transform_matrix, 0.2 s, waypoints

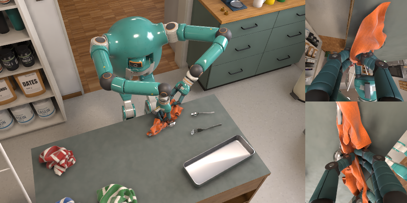R 576 1 888, 0 -1 -100, -87 -50 0, 0, tips 0 -8 147, 12 4 146, -12 4 147. L 511 68 922, 20 -69 -70, 96 27 1, 0, tips 0 7 145, 12 -1 147, -12 -1 147. Base. Camera 1437 -341 2101, -62 20 -76, 32 95 -1
right matrix: 0.495 -0.869 0.003 0.576 -0.869 -0.495 -0.008 0.001 0.008 0.002 -1.000 0.888; gripper: 0.000; thumb: 0.000 -0.008 0.147; index: 0.012 0.004 0.146; middle: -0.012 0.004 0.147
left matrix: -0.186 0.962 0.200 0.511 0.671 0.273 -0.690 0.068 -0.718 0.006 -0.696 0.922; gripper: 0.000; thumb: 0.000 0.007 0.145; index: 0.012 -0.001 0.147; middle: -0.012 -0.001 0.147
base: 0.000 0.000 0.000

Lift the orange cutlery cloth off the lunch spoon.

right matrix: 0.505 -0.863 -0.012 0.565 -0.863 -0.505 0.010 0.012 -0.015 0.005 -1.000 0.893; thumb: 0.000 0.028 0.121; index: 0.012 -0.023 0.130; middle: -0.012 -0.020 0.132
left matrix: -0.192 0.963 0.188 0.500 0.680 0.268 -0.683 0.078 -0.708 -0.003 -0.706 0.924; thumb: 0.000 -0.023 0.124; index: 0.012 0.024 0.130; middle: -0.012 0.025 0.130
